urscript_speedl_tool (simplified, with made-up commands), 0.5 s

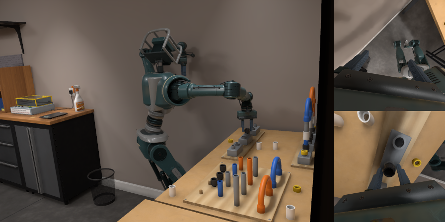R 464 513 1682, 0 100 0, -100 0 -2, 39. L 116 174 2141, 0 100 -1, 7 -1 -100, 110. Base. Camera 585, -2 21 98, 100 8 0

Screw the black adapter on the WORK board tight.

right: speedl(in_tool([0.000, 0.000, 0.000, -0.01, 0.01, -1.95]), a=5)
right: rq_move(166)
left: speedl(in_tool([0.000, 0.000, 0.000, 0.00, 0.00, 0.00]), a=5)
left: rq_move(0)
set_base([0.000, 0.000, 0.000])
